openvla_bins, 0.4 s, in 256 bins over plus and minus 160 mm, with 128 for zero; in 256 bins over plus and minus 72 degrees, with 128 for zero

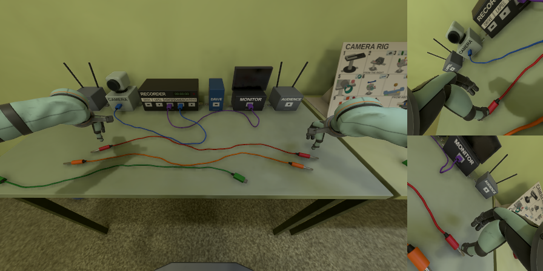R 399 23 500, 14 74 66, 29 -67 69, 39, tips 12 14 104, 18 65 106, 3 66 105. L -400 -4 531, -13 76 64, 43 62 -65, 39, tips 13 -14 104, 17 -65 106, 4 -65 105. Base. Head 0 32. Camera 447, -1 -72 -70

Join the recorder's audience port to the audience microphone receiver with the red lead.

126 127 129 128 128 128 125 128 128 128 128 128 128 128 128 128 126 128 130 128 128 128 123 128 128 128 128 128 128 128 128 128 129 129 128 128 128
